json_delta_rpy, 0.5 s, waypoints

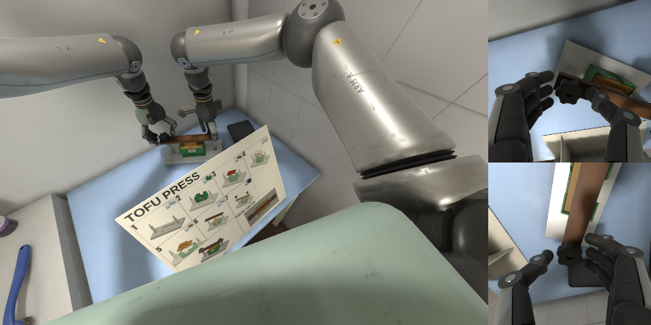R 618 -50 132, -1 0 -100, 99 11 -1, 48, tips 0 -34 145, 23 30 146, 0 32 147, -23 30 147. L 659 135 132, 0 0 -100, 7 -100 0, 48, tips 0 33 145, 23 -31 146, 0 -33 146, -23 -31 147. Base. Camera 125 -23 607, 54 -18 -82, -32 -95 0

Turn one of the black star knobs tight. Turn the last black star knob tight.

{"right": {"position": {"x": 0.5, "y": 0.4, "z": 0.1}, "rotation": {"roll": 0.0, "pitch": 0.1, "yaw": 0.7}, "grip": 0.39, "thumb": {"thumb_x": 0.0, "thumb_y": -0.8, "thumb_z": 0.0}, "index": {"index_x": 0.0, "index_y": 1.3, "index_z": 0.1}, "middle": {"middle_x": 0.0, "middle_y": 0.3, "middle_z": -0.1}, "ring": {"ring_x": 0.0, "ring_y": 0.9, "ring_z": 0.1}}, "left": {"position": {"x": 0.3, "y": 0.5, "z": -0.5}, "rotation": {"roll": 0.2, "pitch": -0.4, "yaw": 61.5}, "thumb": {"thumb_x": 0.0, "thumb_y": 1.5, "thumb_z": -0.3}, "index": {"index_x": 0.0, "index_y": -0.8, "index_z": -0.1}, "middle": {"middle_x": 0.0, "middle_y": 1.0, "middle_z": 0.0}, "ring": {"ring_x": 0.0, "ring_y": -0.9, "ring_z": -0.1}}, "base": {"forward": -0.1, "left": -0.1, "turn_left": 0.0}}
